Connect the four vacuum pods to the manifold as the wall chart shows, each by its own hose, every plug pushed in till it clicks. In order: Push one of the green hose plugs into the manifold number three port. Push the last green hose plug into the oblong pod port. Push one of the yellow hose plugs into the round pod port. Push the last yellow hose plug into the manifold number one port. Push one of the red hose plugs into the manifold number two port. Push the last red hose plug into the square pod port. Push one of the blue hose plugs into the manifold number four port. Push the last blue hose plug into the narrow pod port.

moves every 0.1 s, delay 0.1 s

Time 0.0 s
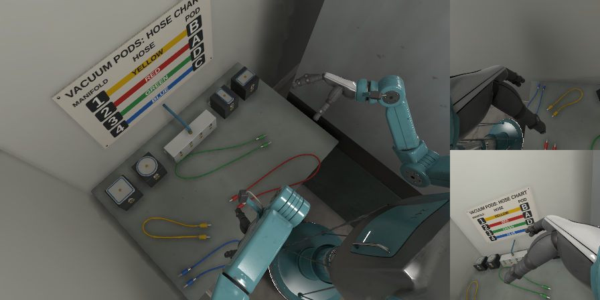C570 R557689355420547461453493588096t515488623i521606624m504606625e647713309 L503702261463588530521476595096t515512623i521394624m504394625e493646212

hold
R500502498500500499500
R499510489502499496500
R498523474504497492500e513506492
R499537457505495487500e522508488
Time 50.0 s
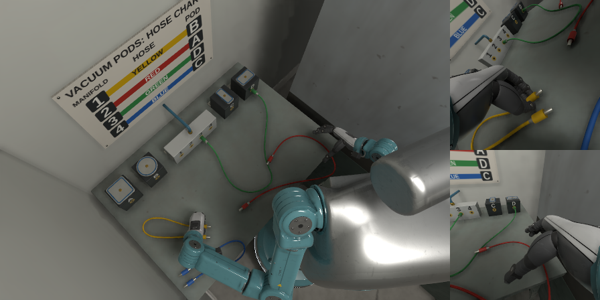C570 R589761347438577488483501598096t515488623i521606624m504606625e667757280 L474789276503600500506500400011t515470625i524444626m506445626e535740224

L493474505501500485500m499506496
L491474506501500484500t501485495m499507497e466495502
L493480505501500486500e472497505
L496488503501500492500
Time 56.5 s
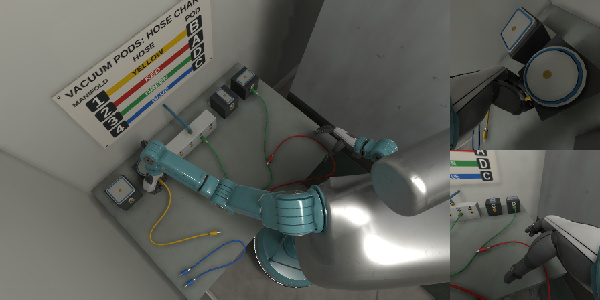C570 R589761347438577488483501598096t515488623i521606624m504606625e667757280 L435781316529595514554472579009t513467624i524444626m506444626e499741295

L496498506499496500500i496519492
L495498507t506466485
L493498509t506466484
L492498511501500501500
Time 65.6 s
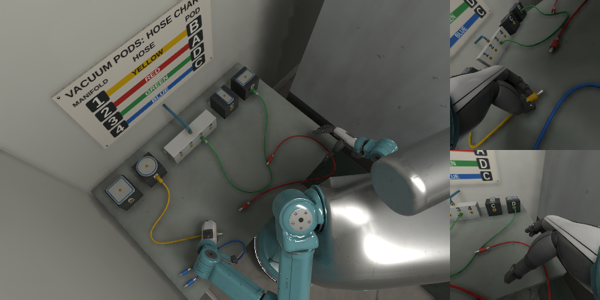C570 R589761347438577488483501598096t515488623i521606624m504606625e667757280 L485790269503600500512500401012t515471625i524443626m506446625e541723209

L497482503501500492500t501483495m499504497
L496473506502500486500i499508498m499506497
L495474507502500484500
L496480507502500486500
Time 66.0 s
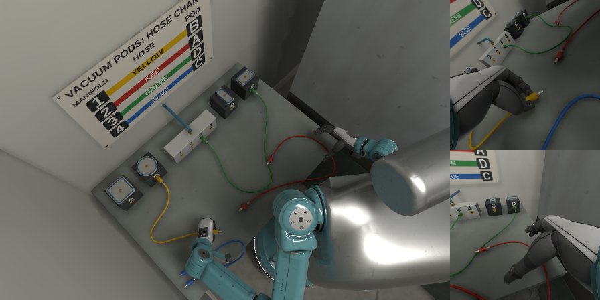C570 R589761347438577488483501598096t515488623i521606624m504606625e667757280 L485782271517599502512499401010t514468624i524443626m506444625e535720207

L498489505501500491500
hold
hold
L500500500
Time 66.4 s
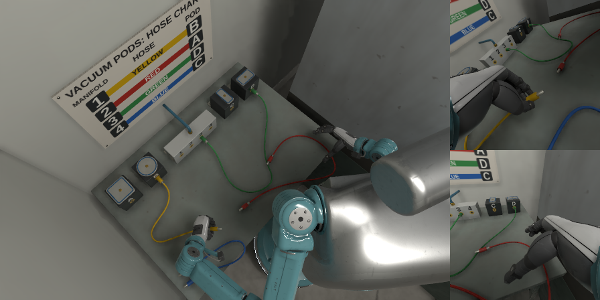C570 R589761347438577488483501598096t515488623i521606624m504606625e667757280 L484778272528596503512499401010t514468624i524444626m506444625e528719207

hold
L499500501500498500500
L498500504499494499500
L497499510498488497500
L496499516498482496500
L494498520497476495500
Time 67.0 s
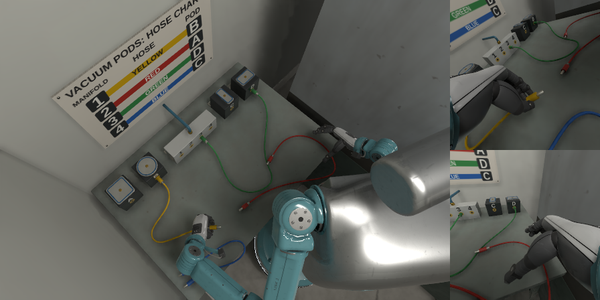C570 R589761347438577488483501598096t515488623i521606624m504606625e667757280 L484778274529596503518498402010t514468624i524444626m506444625e528719207

L493498523497473494500
L493498523498473493500
L493498523498472493500e503517511
L493498523499472493500e505520514
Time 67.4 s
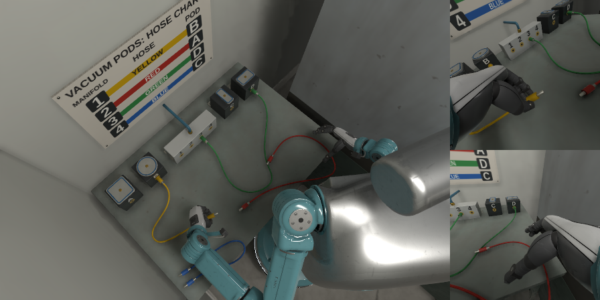C570 R589761347438577488483501598096t515488623i521606624m504606625e667757280 L481777283534593510550491414009t514468624i524444626m506444625e529723210

L493498523500472493500e505522516
L493498523501472492500e506523518
L494498523501472493500
L494499522501472493500
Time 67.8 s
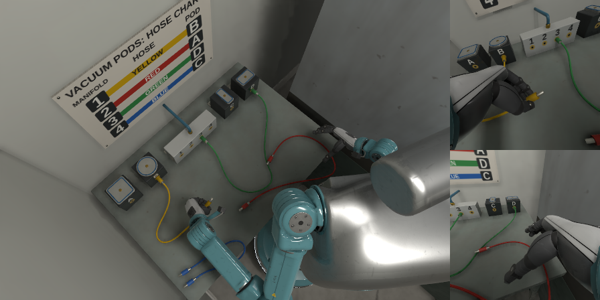C570 R589761347438577488483501598096t515488623i521606624m504606625e667757280 L478776294537589526581482445009t514468624i524444626m506444625e531732216

L495500522501472493500e503520522
L495500523501472494500e496514517
L494501523501472495500e491511516
L494501523501472495500e488512517
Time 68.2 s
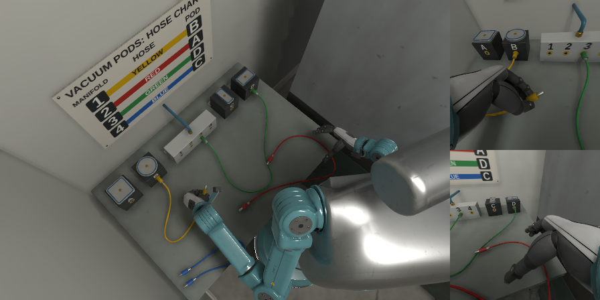C570 R589761347438577488483501598096t515488623i521606624m504606625e667757280 L476776304532585542595474481009t514468624i524444626m506444625e531740225

L495501523501472494500e487512520
L495501522502472495500e486512522
L495502522503472495500e486511523
L496502523503472495500e485511526
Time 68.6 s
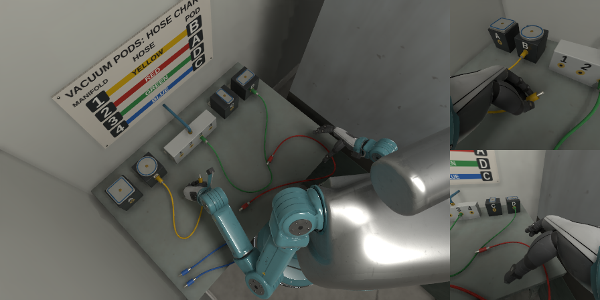C570 R589761347438577488483501598096t515488623i521606624m504606625e667757280 L473776315519582554592467519009t514468624i524444626m506444625e526745233

L496502523503472496500e489512531
L494503523503476496500e492513534
L491505522502481497500e494512535
L488508520501487497500e493508532
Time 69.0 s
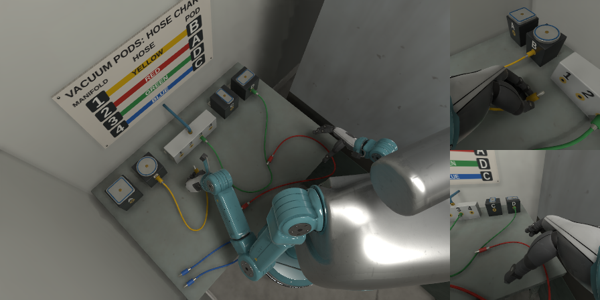C570 R589761347438577488483501598096t515488623i521606624m504606625e667757280 L470777324501579561576459551009t514468624i524444626m506444625e522751246

L486510518499493497500
L487510514498498498500
L491507510499500498500
L495504505499500499500
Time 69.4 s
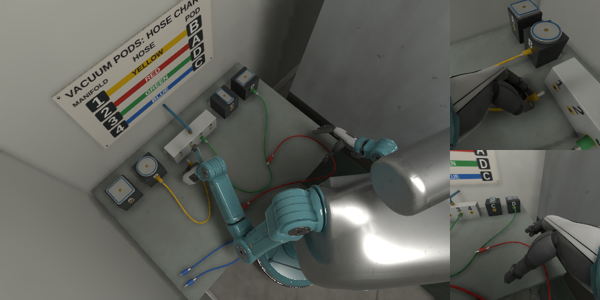C570 R589761347438577488483501598096t515488623i521606624m504606625e667757280 L464781332496580560567457560009t514468624i524444626m506444625e518753257

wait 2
L500500500
hold
L500500500500500499500
L499500502496499496500
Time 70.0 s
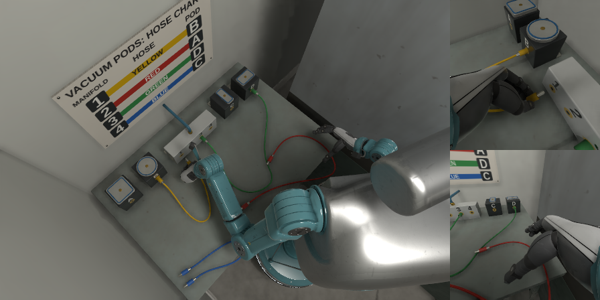C570 R589761347438577488483501598096t515488623i521606624m504606625e667757280 L463782333497580560567457561009t514468624i524444626m506444625e517753259

L497499504491499492500
L496499506487498487500
L495498506485498484500
L495498506486498485500e473488532
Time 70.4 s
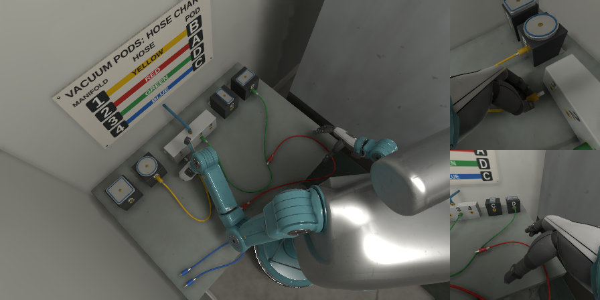C570 R589761347438577488483501598096t515488623i521606624m504606625e667757280 L463782334505586550561457567009t514468624i524444626m506444625e511752267

L495498508489500488500e454474511
L495499505492499491500e447466495
L493500502e464474495
L494500504e485488501
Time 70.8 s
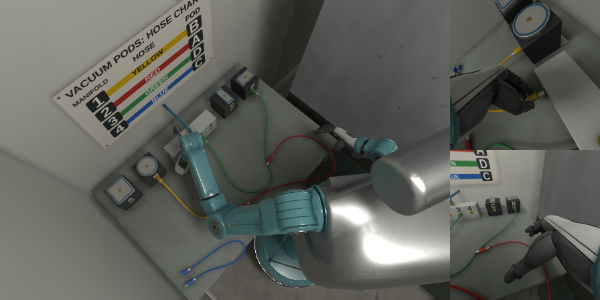C570 R589761347438577488483501598096t515488623i521606624m504606625e667757280 L461781337521591535552459575009t514468624i524444626m506444625e494742274

L495499506
L495500506500500500500
L495500504
L496500503
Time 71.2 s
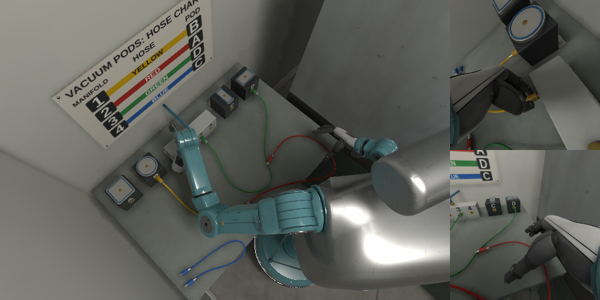C570 R589761347438577488483501598096t515488623i521606624m504606625e667757280 L459781339522591535551459576009t514468624i524444626m506444625e490739275

hold
hold
hold
L499498503500498499500t504478492i497511495m500510495
L498497504500496499500t506467486i496516492m499515492
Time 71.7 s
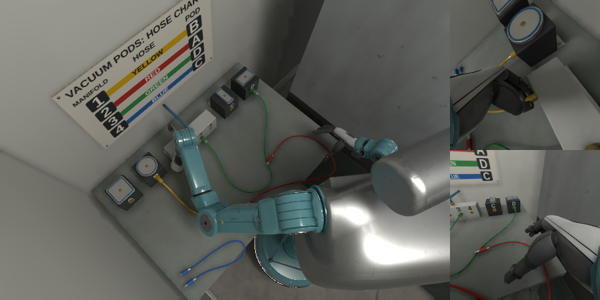C570 R589761347438577488483501598096t515488623i521606624m504606625e667757280 L458782339522591534551459576009t513468624i524444626m506444625e490739276

L496497506499496499500t506466485i496517492m499516492
L495498507499496499500
L495498507
L494498508t507467485i496518492m499517491
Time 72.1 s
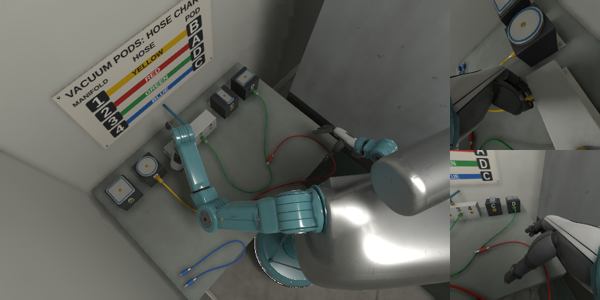C570 R589761347438577488483501598096t515488623i521606624m504606625e667757280 L457781340522591534546460579008t512466624i524444626m506444625e489738280

L493498509
L492498510
L493498511
L494498510
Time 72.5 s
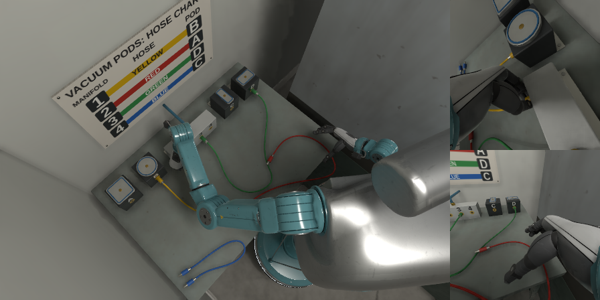C570 R589761347438577488483501598096t515488623i521606624m504606625e667757280 L456781341523592533545460580008t511465624i521443626m505443626e489737282

L495497510
hold
L494498509
L494498508
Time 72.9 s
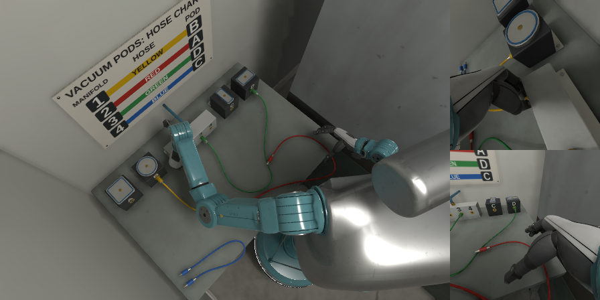C570 R589761347438577488483501598096t515488623i521606624m504606625e667757280 L456781342523592533545460580008t510464623i521442626m505442626e489737283

hold
hold
L497499504
L499500500
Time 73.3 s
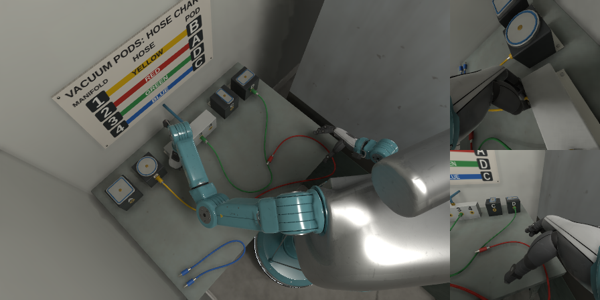C570 R589761347438577488483501598096t515488623i521606624m504606625e667757280 L456781342523592533545460580007t510464623i521442626m505442626e489737283

L501500499
L502501498t508469487
Lt507478491i500513494m500512493
Lt505495498i502500498m500500497
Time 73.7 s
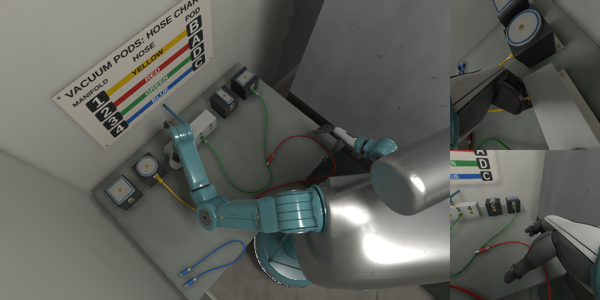C570 R589761347438577488483501599096t515488623i521606624m504606625e667757280 L456781341522591535545459579008t511465624i521443626m506443626e489738280

L500501500t504506500i502491499m500492499
L499500500t503508501i501490500m500491500
L499497500t503509501i501491501m500491501e496497498
L500494499t501505501i500497501m500496501e493495496
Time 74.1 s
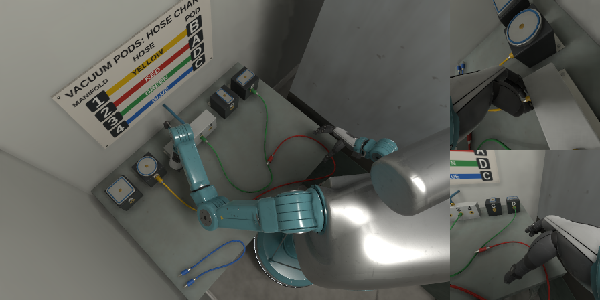C570 R589761347438577488483501598096t515488623i521606624m504606625e667757280 L456781341522591535545459579022t515471624i524434625m506435625e489738280

L502489497502500502500t500501500m500499500e492494490
L504484496504500505500i500501500m500501500e492493482
L507483494509500510500e495496470
L509485492514500515500e504503460
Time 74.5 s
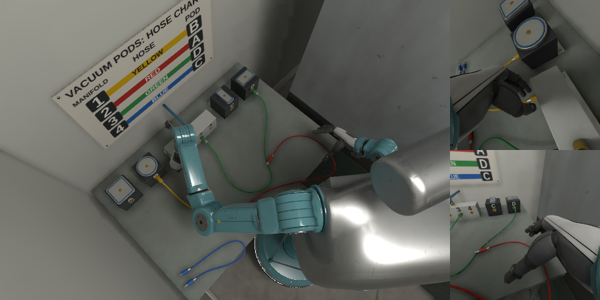C570 R589761347438577488483501598096t515488623i521606624m504606625e667757280 L457775340516591539547458578026t515474624i524433626m506433625e486735276

L511486490518500518500
L511487490519500519500
L508490491515500515500e523511466
L505494494510500509500e519509479
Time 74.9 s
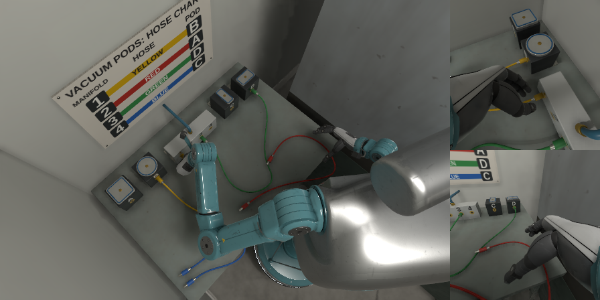C570 R589761347438577488483501598096t515488623i521606624m504606625e667757280 L461769337494580560559454566026t515474624i524433626m506433625e491738258

L502498498505500504500
L501500500502500502500
hold
hold
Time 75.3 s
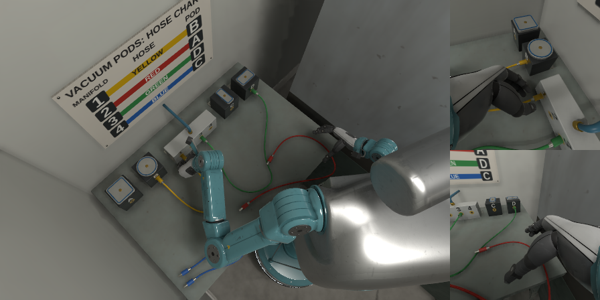C570 R589761347438577488483501598096t515488623i521606624m504606625e667757280 L461768336490575566562453563026t515474624i524433626m506433625e496740252

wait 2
L502500503500501500500
L505500507500504502500
L508500512499507504500
L512499518499510505500e499503509
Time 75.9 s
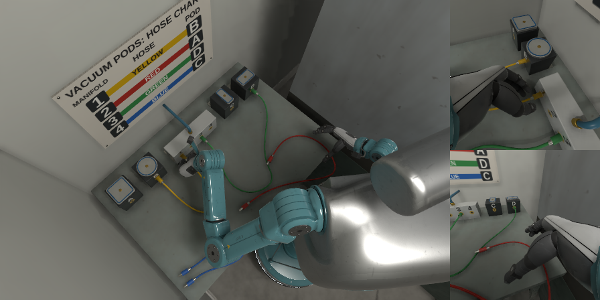C570 R589761347438577488483501598096t515488623i521606624m504606625e667757280 L462768337490575566564454562026t515474624i524433626m506433625e495740253

L516498523499512507500e501504512
L521497527499515509500e501504514
L525495530499518511500e499503515
L530494533500520513500e499503517
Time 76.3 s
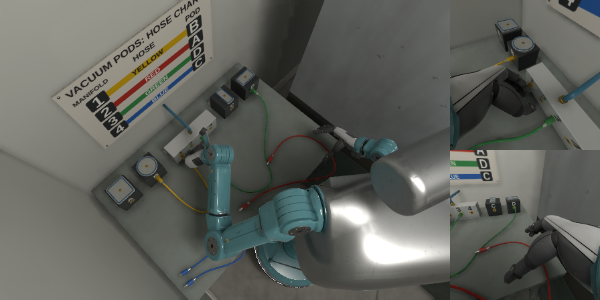C570 R589761347438577488483501599096t515488623i521606624m504606625e667757280 L469767346494575566578462550026t515474624i524433626m506433625e495741258

L535491535500522514500e499503519
L540489536501524516500
L544486536501525518500
L548484535502526520500
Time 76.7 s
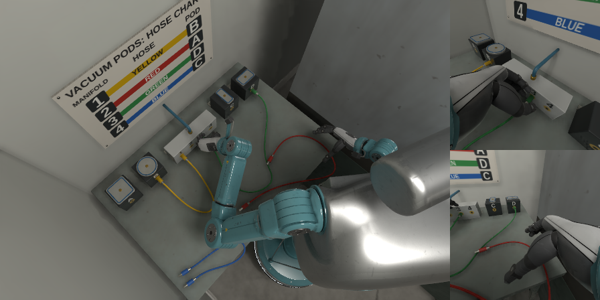C570 R589761347438577488483501598096t515488623i521606624m504606625e667757280 L484764361499575567596481522026t515474624i524433626m506433625e495743266

L552482532503527522500e498499522
L556480528504528523500e497497521
L559479523505529524500e497496521
L561479517505528525500e497496521
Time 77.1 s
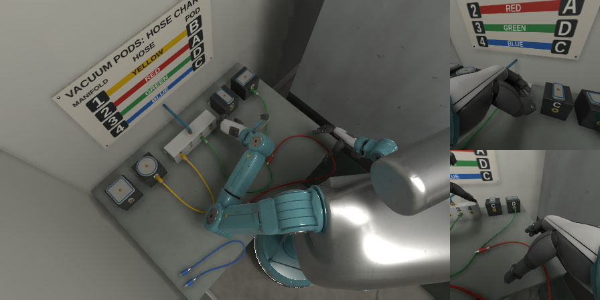C570 R589761347438577488483501599096t515488623i521606624m504606625e667757280 L506756375502573569598513483026t515474624i524433626m506433625e495743276

L561479511506527526500e497495521
L561479506508527527500e496493520
L560481499509526527500e496492518
L557483493509525526500e495492517
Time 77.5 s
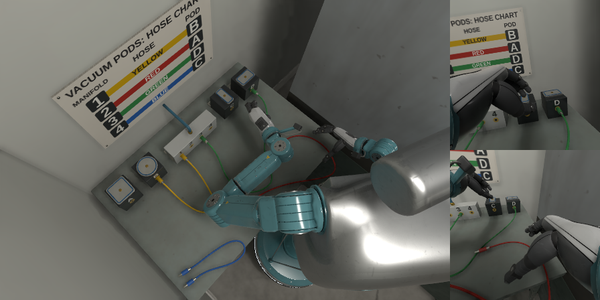C570 R589761347438577488483501598096t515488623i521606624m504606625e667757280 L532747380503567574571550452026t515474624i524433626m506433625e494741285

L553486488510523525500e495492516
L549488485510521523500e495492515
L544491481510520522500e495490514
L539493479510518521500e494490513
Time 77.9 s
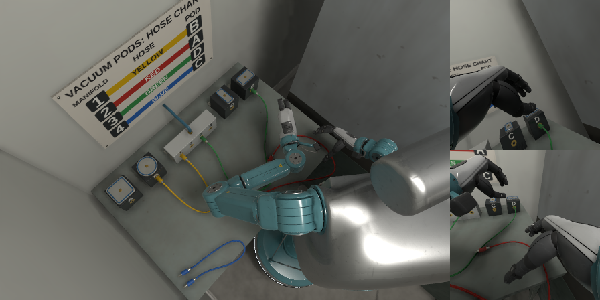C570 R589761347438577488483501598096t515488623i521606624m504606625e667757280 L555740376505557582529578444026t515474624i524433626m506433625e493738292

L534495478510516519500e495491511
L529496479509515516500e496492509
L524498480508513514500e495492508
L519499481507510512500e496493507
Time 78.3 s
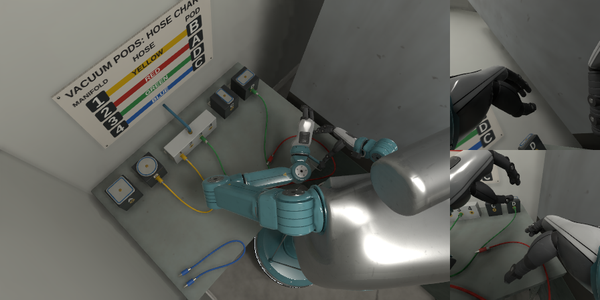C570 R589761347438577488483501598096t515488623i521606624m504606625e667757280 L570737367510547588492588454026t515474624i524433626m506433625e491734297

L514499484506508510500e497494506
L511500488504507507500e497496504
L507500492503505505500e498497503
L504500495
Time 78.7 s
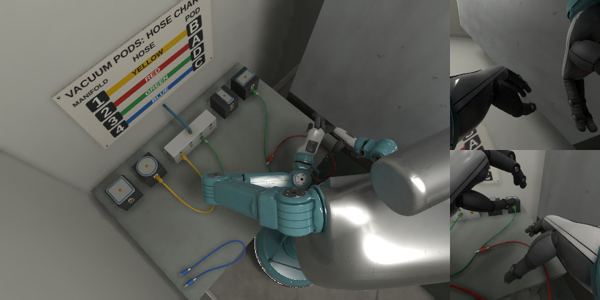C570 R589761347438577488483501598096t515488623i521606624m504606625e667757280 L577736360515541590474589464026t515474624i524433626m506433625e490732300

L502500498501501501500
hold
hold
hold
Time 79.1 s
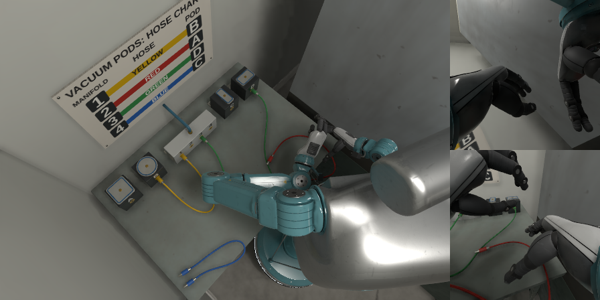C570 R589761347438577488483501598096t515488623i521606624m504606625e667757280 L578736359516539591470589466026t515474624i524433626m506433625e490732300

hold
hold
L499499500
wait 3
Le501504493
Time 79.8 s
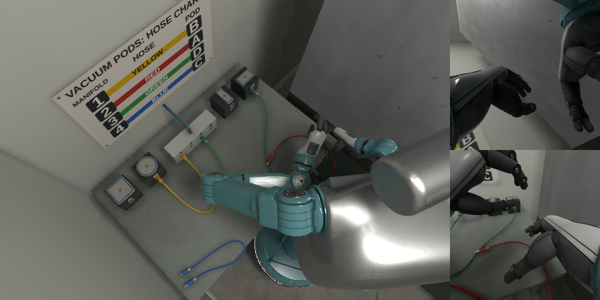C570 R589761347438577488483501598096t515488623i521606624m504606625e667757280 L578736359516539590470589466026t515474624i524433626m506433625e490732300

Le502512480
L500500500e504517470
Le507518467
Le509517467
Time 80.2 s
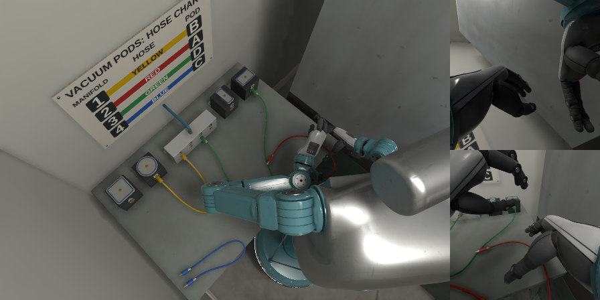C570 R589761347438577488483501598096t515488623i521606624m504606625e667757280 L578736359516540590470589466026t515474624i524433626m506433625e490736293

Le511516467
Le514515466
Le517515466
Le520514466
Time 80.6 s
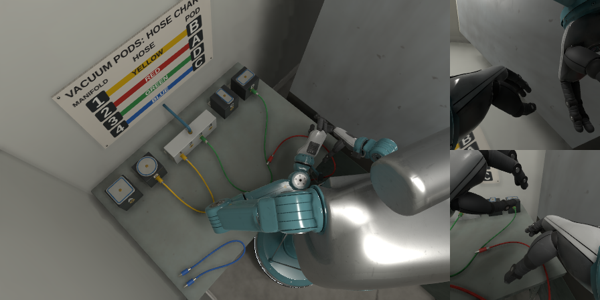C570 R589761347438577488483501598096t515488623i521606624m504606625e667757280 L578736359516540590470589466026t515474624i524433626m506433625e495743279

Le523513465
Le526512465
Le530511466
Le532509468
